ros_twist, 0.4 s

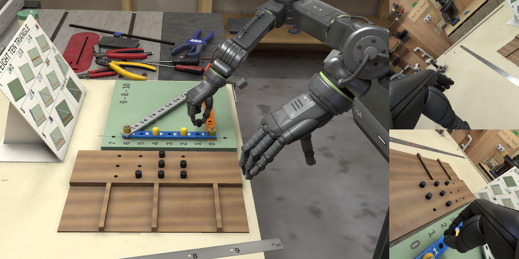R 467 -284 92, 0 0 -100, 96 28 0, 5, tips 13 26 104, 13 50 106, 5 37 56, -8 34 50, -18 33 46. L 471 319 393, 0 0 -100, -100 0 0, 81, tips 13 10 103, 18 -89 104, 3 -90 105, -11 -90 102, -24 -88 86. Base. Camera 710 879 829, -16 -82 -54, -98 17 3

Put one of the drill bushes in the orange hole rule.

right_twist: {linear: {x: -0.072, y: -0.083, z: -0.079}, angular: {x: 0.00, y: 0.00, z: 0.00}}
right_gripper: {position: 0.000}
right_thumb: {thumb_x: 0.000, thumb_y: 0.000, thumb_z: 0.000}
right_index: {index_x: 0.000, index_y: 0.000, index_z: 0.000}
right_middle: {middle_x: 0.000, middle_y: 0.003, middle_z: -0.004}
right_ring: {ring_x: -0.002, ring_y: 0.002, ring_z: -0.004}
right_little: {little_x: 0.000, little_y: 0.003, little_z: -0.001}
left_twist: {linear: {x: -0.001, y: -0.002, z: 0.001}, angular: {x: 0.00, y: 0.00, z: 0.00}}
left_gripper: {position: 0.081}
left_thumb: {thumb_x: 0.000, thumb_y: 0.000, thumb_z: 0.000}
left_index: {index_x: 0.000, index_y: 0.000, index_z: 0.000}
left_middle: {middle_x: 0.000, middle_y: 0.000, middle_z: 0.000}
left_ring: {ring_x: 0.000, ring_y: 0.000, ring_z: 0.000}
left_little: {little_x: 0.000, little_y: 0.000, little_z: 0.000}
cmd_vel: {linear: {x: 0.000, y: 0.000}, angular: {z: 0.000}}
